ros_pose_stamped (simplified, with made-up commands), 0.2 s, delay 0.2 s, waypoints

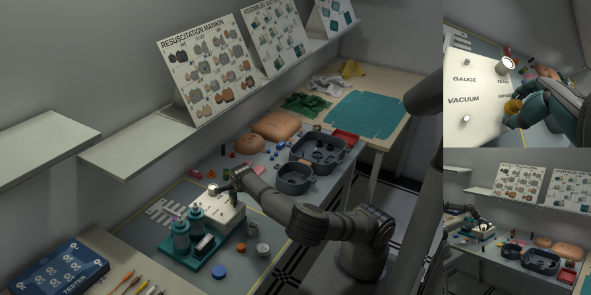R 518 3 102, -1 1 -100, 66 -75 -1, 39, tips 13 14 104, 20 65 106, 5 65 106. Base. Camera -68 885 1018, 49 -68 -55, -81 -58 0
pose: {position: {x: 0.5182, y: 0.0033, z: 0.1015}, orientation: {x: -0.936, y: -0.351, z: 0.003, w: 0.004}}
gripper: {position: 0.0389}
thumb: {thumb_x: 0.0125, thumb_y: 0.0136, thumb_z: 0.1044}
index: {index_x: 0.0199, index_y: 0.0651, index_z: 0.1058}
middle: {middle_x: 0.0052, middle_y: 0.0651, middle_z: 0.1057}
base: {forward: 0.0000, left: 0.0000, turn_left: 0.000}

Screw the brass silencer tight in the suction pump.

pose: {position: {x: 0.5157, y: 0.0025, z: 0.0992}, orientation: {x: -0.666, y: -0.746, z: 0.006, w: 0.001}}
gripper: {position: 0.0397}
thumb: {thumb_x: 0.0124, thumb_y: 0.0137, thumb_z: 0.1044}
index: {index_x: 0.0204, index_y: 0.0660, index_z: 0.1057}
